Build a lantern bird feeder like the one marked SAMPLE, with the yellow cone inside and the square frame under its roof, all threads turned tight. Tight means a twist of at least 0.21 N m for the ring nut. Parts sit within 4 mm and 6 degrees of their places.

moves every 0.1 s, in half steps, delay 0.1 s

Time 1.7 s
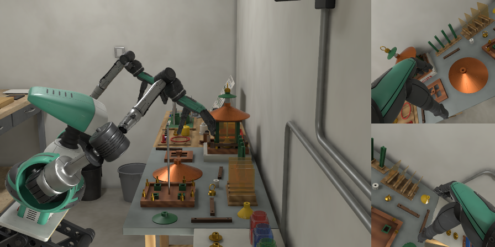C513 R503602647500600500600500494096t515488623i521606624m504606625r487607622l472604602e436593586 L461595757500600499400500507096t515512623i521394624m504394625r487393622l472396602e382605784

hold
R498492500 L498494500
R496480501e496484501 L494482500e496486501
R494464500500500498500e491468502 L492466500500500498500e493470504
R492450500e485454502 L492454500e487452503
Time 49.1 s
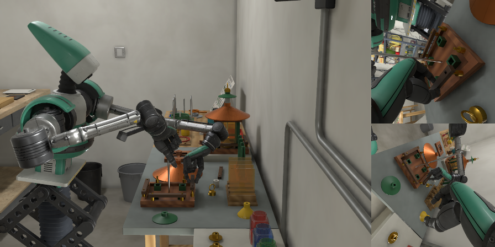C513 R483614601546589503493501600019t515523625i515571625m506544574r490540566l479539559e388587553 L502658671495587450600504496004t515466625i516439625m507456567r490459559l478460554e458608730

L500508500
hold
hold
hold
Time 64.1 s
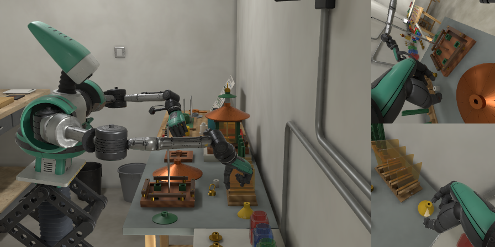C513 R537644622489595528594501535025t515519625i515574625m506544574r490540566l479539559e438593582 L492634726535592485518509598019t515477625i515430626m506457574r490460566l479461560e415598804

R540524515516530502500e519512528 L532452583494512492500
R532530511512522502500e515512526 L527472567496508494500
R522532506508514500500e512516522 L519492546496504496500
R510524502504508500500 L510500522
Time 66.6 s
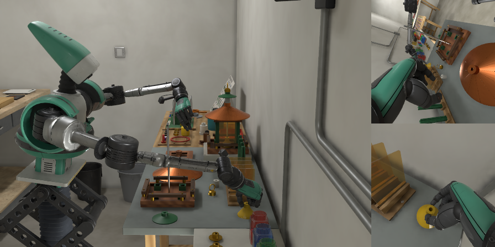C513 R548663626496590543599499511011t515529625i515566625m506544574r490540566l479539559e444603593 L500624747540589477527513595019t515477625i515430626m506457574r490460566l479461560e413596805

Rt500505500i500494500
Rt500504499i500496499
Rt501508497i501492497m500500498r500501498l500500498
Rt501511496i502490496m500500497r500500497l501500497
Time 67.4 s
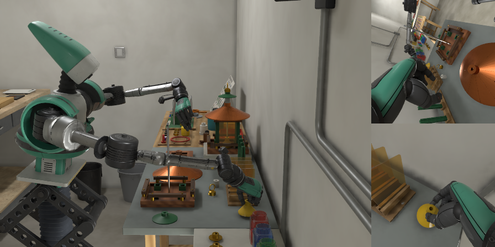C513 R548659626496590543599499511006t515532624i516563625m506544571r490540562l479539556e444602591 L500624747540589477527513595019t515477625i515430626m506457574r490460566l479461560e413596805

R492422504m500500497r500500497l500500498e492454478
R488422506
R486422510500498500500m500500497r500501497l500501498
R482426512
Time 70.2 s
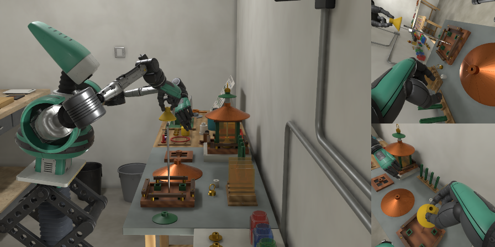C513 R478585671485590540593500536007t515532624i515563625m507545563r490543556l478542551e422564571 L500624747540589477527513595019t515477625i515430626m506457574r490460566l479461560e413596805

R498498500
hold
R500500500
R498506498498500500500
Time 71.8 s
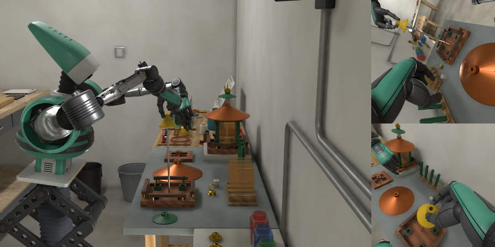C513 R478591671485591539593500536007t515532624i515563625m507545563r490543556l478542551e421565570 L500624747540589477527513595019t515477625i515430626m506457574r490460566l479461560e413596805

R500550500 L520500482502482502500
R500564498 L529500475504472502500
R502568498 L535498471504466502500
R500568500e502522494 L537498469502464502500
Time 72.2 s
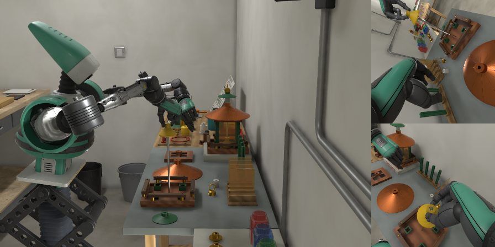C513 R478602671485591539593500536007t515532624i515563625m507545563r490543556l478542551e421568569 L505625743542590485512511599019t515477625i515430626m506457574r490460566l479461560e415597804

R498568500e500518494 L539498471502464500500
R500566500e502518496 L539500471502464500500
R500566500e504520496 L539498469502464502500
R500568500e504524496 L539500467502464502500
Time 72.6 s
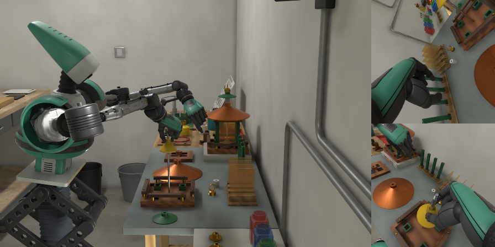C513 R478617671485591539593500536007t515532624i515563625m507545563r490543556l478542551e422573568 L514625737542591498485509598019t515477625i515430626m506457574r490460566l479461560e420598802

R500568498e506522500 L539498469502464500500
R498570498e506522500 L539500469500464502500
R498568500 L539500469500464502500
R500568500 L539500471502464502500
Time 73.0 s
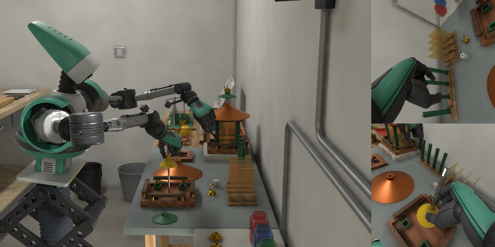C513 R478632671485591539593500536007t515532624i515563625m507545563r490543556l478542551e423578567 L523625730539591510459508591019t515477625i515430626m506457574r490460566l479461560e428599797

R500568500 L541500471502464502500
R500566500 L541498469502464502500
R500566500 L539498469502464502500e545494457
R500566500 L539500471500464502500
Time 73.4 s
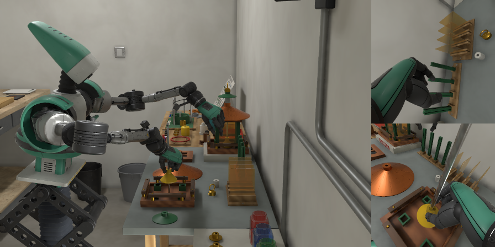C513 R478647671485591539593500536007t515532624i515563625m507545563r490543556l478542551e425584568 L531625724533592521436506577019t515477625i515430626m506457574r490460566l479461560e438600789

R500560498e510524508 L541500471500464502500
R500544498 L541500471500464504500
R500526500t501508498i501492498 L541500469500464504500
R498514500t500503499i500497499 L539500469500464502500
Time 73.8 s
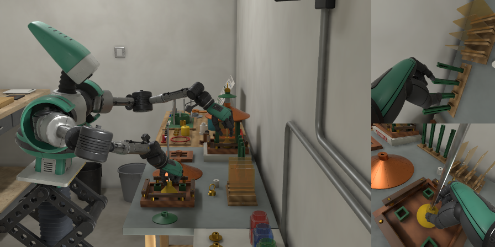C513 R479659671485591539593500536007t515532624i515563625m507545563r490543556l478542551e427590570 L540625718523593529417503556019t515477625i515430626m506457574r490460566l479461560e448599777

Rt500499500i500501500 L539498471500464502500
Rt500499500i500501500 L539500471500466504500
Rt500498500i500502500 L541502471500466504500
Rt500498500i500502500 L541502471498464502500
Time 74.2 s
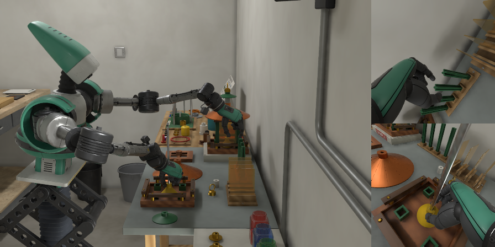C513 R478660671485591539593499536009t515531624i515564626m507545563r490543556l478542551e427591570 L549625712513593533405501532019t515477625i515430626m506457574r490460566l479461560e456597762

Rt500494500i500505500m500500502r500499501l500499501 L539504471498466502500
Rt500491500i500508500m500501504r500499502l500499504 L529514477500474502500
Rm500498507r500498506l500499503 L518522486500482500500
Rm500498508r500499504l501499505 L510516494
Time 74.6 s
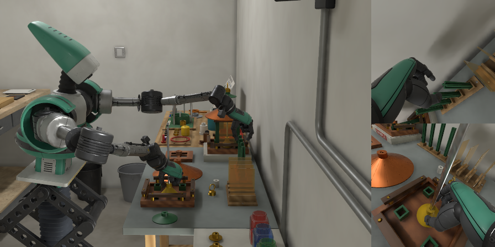C513 R478660671485591539593500536020t515523625i515571625m507546566r490542558l478541553e427591570 L556627707503594534401500510019t515477625i515430626m506457574r490460566l479461560e461593743

Rm500499506r500497504l501499504 L502504500500498500500
Rm500500504r500498504l501499504
R500494498
R506478482 L500500500
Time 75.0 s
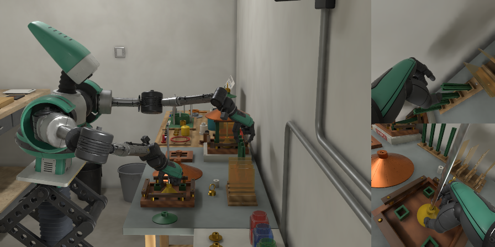C513 R478660671485591539593500536023t515521624i515573625m507544573r490539564l479539558e427591570 L556628706503594534400500508019t515477625i515430626m506457574r490460566l479461560e461593740

R513460462500498500500r500501501l500500501
R515446448496492498500r500501501
R513440442490486496500r500501501
R509448444486478494500
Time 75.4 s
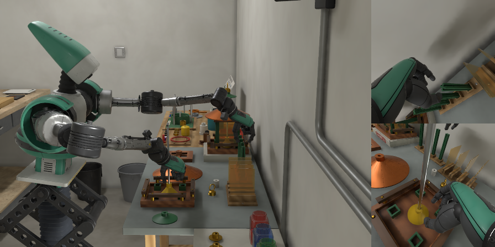C513 R481651662485592537592499539023t515521624i515573625m507543574r490540565l479539560e422586566 L557628706503594534400500508019t515477625i515430626m506457574r490460566l479461560e461593740

R503460450482472492500r500500501
R501466452480470490500
R501466452480468488500
R499466454482468488500
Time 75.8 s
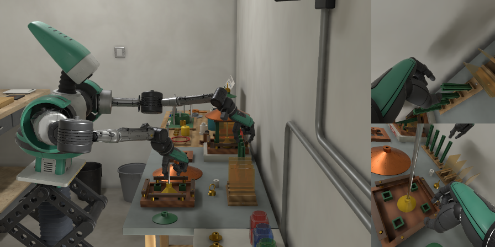C513 R482642650486597522582499557023t515521624i515573625m507543574r490540566l479539560e416581562 L557628706503594534400500508019t515477625i515430626m506457574r490460566l479461560e461593740

R499468454482470486500
R499468452482470486500
R499466452484470486500e476490489
R499468452486468484500
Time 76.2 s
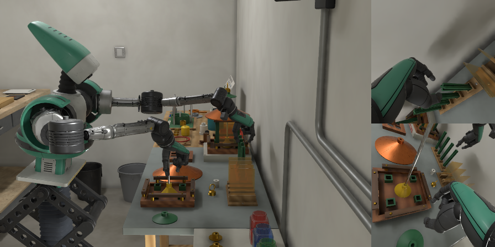C513 R482635639494600507566499575023t515521624i515573625m507543574r490540566l479539560e410581560 L556628706503594534400500508019t515477625i515430626m506457574r490460566l479461560e461593740

R499468450486468484500
R497466450486470482500
R497468450488470482500
R497468450490470482500
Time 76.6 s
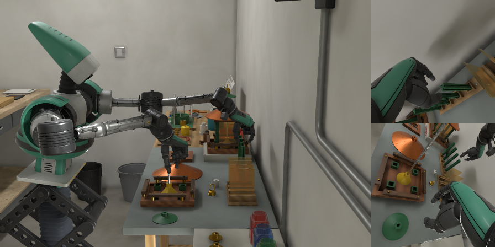C513 R483628628507600497547499588023t515521624i515573625m507543574r490540566l479539560e404581557 L557628706503594534400500508019t515477625i515430626m506457574r490460566l479461560e461593740

R497468450490470480500
R497468450490470480500
R499468450492470480500
R497470450494470480500
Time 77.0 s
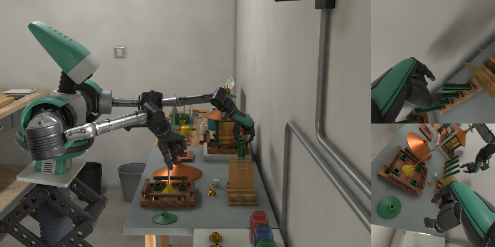C513 R483621617523597494526500597023t515521624i515573625m507543574r490540566l479539560e397583555 L556628706503594534400500508019t515477625i515430626m506457574r490460566l479461560e461593740

R497470448496470480500
R497468448496470480500
R497472450496470480500
R499488460498476484500
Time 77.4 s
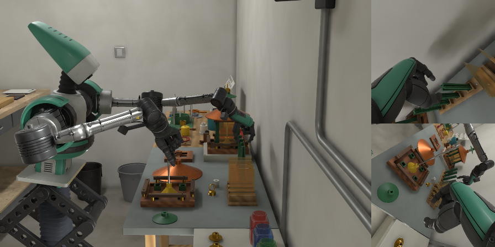C513 R483614606539592499503500600023t515521624i515573625m507543574r490540566l479539560e391584554 L556628706503594534400500508019t515477625i515430626m506457574r490460566l479461560e461593740

R499506472500484488500
R500508486
hold
hold
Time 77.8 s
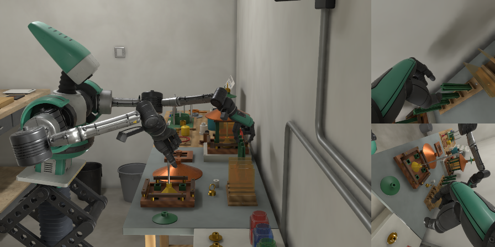C513 R483614601546589504493500600023t515521624i515573625m507543574r490540566l479539560e388586553 L556628706503594534400500508019t515477625i515430626m506457574r490460566l479461560e461593740

hold
hold
L500520500
L500542500
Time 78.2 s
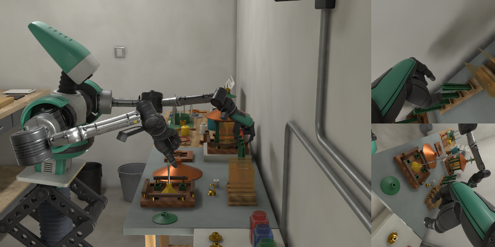C513 R483614601546589503493500600023t515521624i515573625m507543574r490540566l479539560e388586553 L557628706503594534400500508019t515477625i515430626m506457574r490460566l479461560e461593740

L500548500
L500540500
L500524502
hold
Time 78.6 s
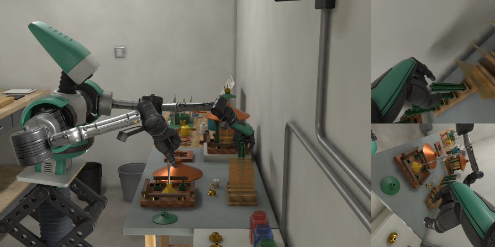C513 R483614601546589503493500600023t515521624i515573625m507543574r490540566l479539560e388586553 L557638706502594534400500508019t515477625i515430626m506457574r490460566l479461560e461598740

hold
Lt500496500i500503500
Lt500494500i500506500
Lt500494500
Lt500494500i500506500
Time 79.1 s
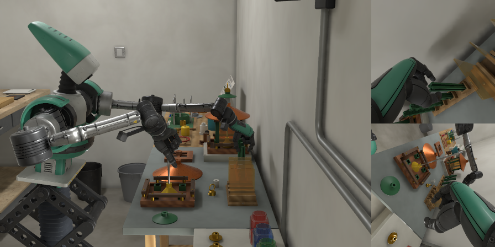C513 R483614601546589503493500600023t515521624i515573625m507543574r490540566l479539560e388586553 L557638707503594534400500508014t515474625i515432626m506457574r490460566l479461560e461598740

Lt500495500i500506500
Lt500495500i500506500
Lt500495500i501506500
Lt500498499i500503499
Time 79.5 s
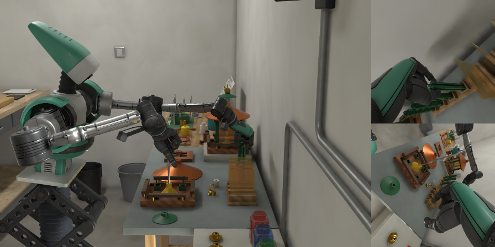C513 R483614601546589503493500600023t515521624i515573625m507543574r490540566l479539560e388586553 L557638707503594534400500508005t515468625i515439626m506457574r490460566l479461560e461598740

Lt501493498i501507498m500500499r500500499l500500499
Lt501489496i502511496m500500497r500500497l501500497
L500496500
L498474500t501488496i502511496m500500497r500500497l501499497e504484498
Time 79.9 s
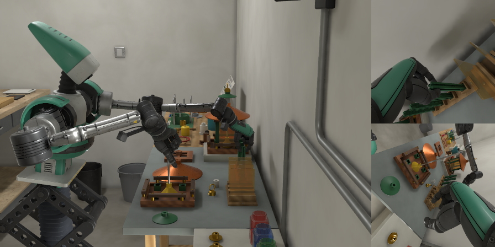C513 R483614601546589503493500600023t515521624i515573625m507543574r490540566l479539560e388586553 L557638707503594534400500508003t515467625i516441626m506456573r490460565l479461558e461598740

L498448498m500500497r500500497l501500497e502470498
L498430500t501489497m500500497r500500497l500500498e504464496
L490428498m500500497r500500497l500500498e502468502
L462440487
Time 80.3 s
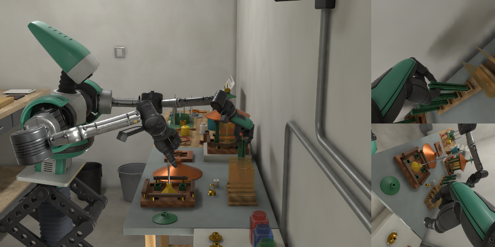C513 R483614601546589503493500600023t515521624i515573625m507543574r490540566l479539560e388585553 L556629706503594534400500508003t515466624i516441625m507456569r491460561l479461555e461593740

L435454477m500500497r500499497l500499498
L417466470500498500500
R498498500 L409472464m500500497l500499498
L407478458r499499499
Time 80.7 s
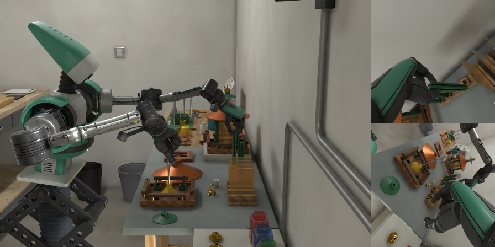C513 R483614601546589503493500600023t515521624i515573625m507543574r490540566l479539560e388585553 L544618702503594534400501508003t515467624i516441625m507456566r491460558l479460553e461591747

L407480454e500496506
L409484450m500499498r499499499l500499499e502494494
L411488446e502500486
L413494440e505498472
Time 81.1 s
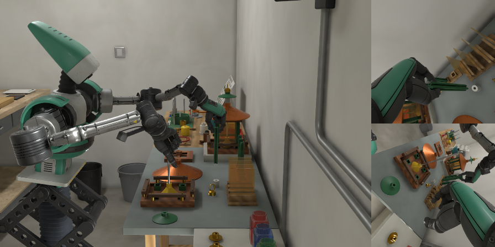C513 R483614601546589503493500600023t515521624i515573625m507543574r490540566l479539560e388585553 L524614692503594534400501508003t515467624i516441625m507456563r490459557l478459551e460592750

L417496434t502489497r500498499e505476468
L420500428e505456462
L424504424e503448456
L430510422e499446446
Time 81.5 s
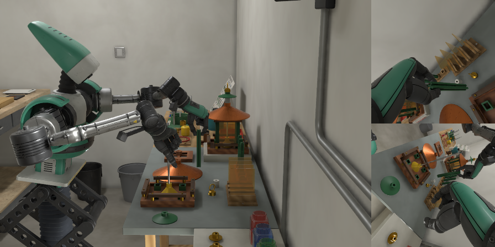C513 R483614601546589503493500600023t515521624i515573625m507543574r490540566l479539560e388585553 L506613678503594534400501507004t515467624i516441625m507455562r490457556l478458551e461587744

L438516423e493442442
L450536431e491454444
L463554447e491466454
L481560472e497494472
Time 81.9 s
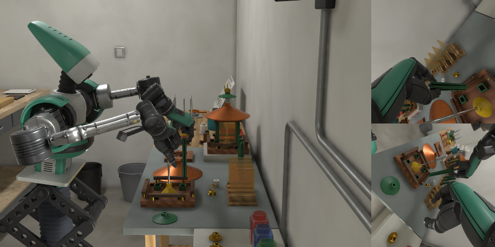C513 R483614601546589503493500600023t515521624i515573625m507543574r490540566l479539560e388585553 L493618661503594535400500507004t516467624i516441625m507455562r490457555l478458551e460576732

L494552490e502516490
L500534498e502514498
Le502508500
hold
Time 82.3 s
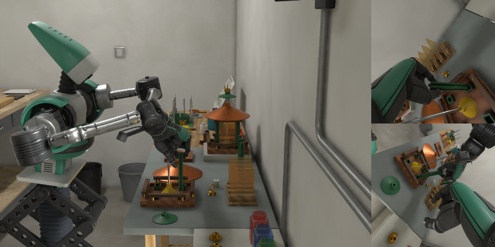C513 R483614601546589503493500600023t515521624i515573625m507543574r490540566l479539560e388586553 L491629657502594534400500507004t516467624i516441625m507455562r490457555l478458551e460576728

hold
hold
hold
L498498502
hold
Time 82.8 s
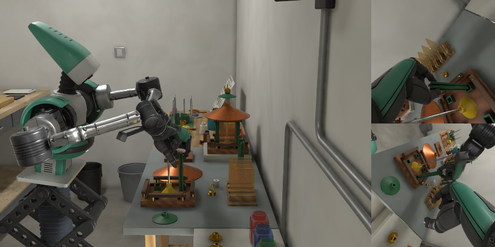C513 R483614601546589503493500600023t515521624i515573625m507543574r490540566l479539560e388586553 L491629657502594534400500507004t516467624i516441625m507455562r490457555l478458551e460577728

L500498502
hold
hold
hold
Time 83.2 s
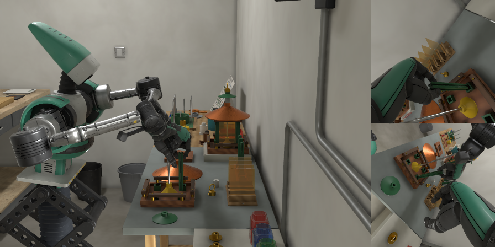C513 R483614601546589503493500600023t515521624i515573625m507543574r490540566l479539560e388586553 L491629658502594534400500507004t516467624i516441625m507455562r490457555l478458551e460576729

L498506500502498498500
L498512500
L500514500
L500514502
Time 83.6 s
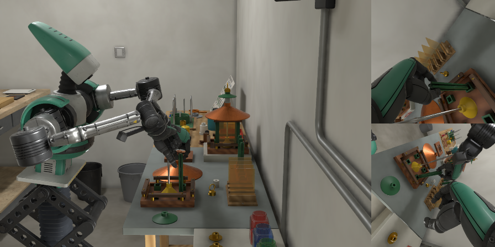C513 R483614601546589503493500600023t515521624i515573625m507543574r490540566l479539560e388586553 L490630658503594535400501506004t516467624i516441625m507455562r490457555l478458551e460577728

L500516502
L500516500
L500514500
L498514500
